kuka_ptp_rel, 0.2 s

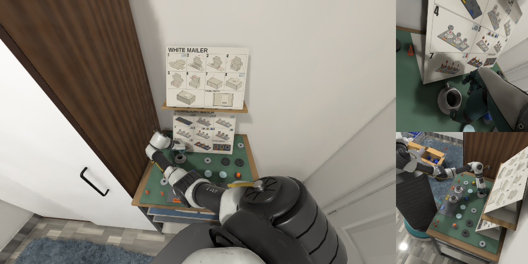R joints 36 0 50 -36 -90 97, 538 -343 76, 0 0 -100, -11 -99 0, 46, tips 15 5 124, 15 88 126, 6 43 74, -10 40 66, -21 39 60. Torso joints 444. Base. Head -43 42. Camera 54 -60 754, 54 -51 -67, -68 -73 0

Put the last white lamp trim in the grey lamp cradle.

PTP_REL {A1 0.26, A2 0.06, A3 -2.52, A4 0.12, A5 1.51, A6 1.68}
GRIP(40.9)
SET_thumb({thumb_x 0.0, thumb_y 1.5, thumb_z 0.0})
SET_index({index_x 0.0, index_y -1.5, index_z 0.0})
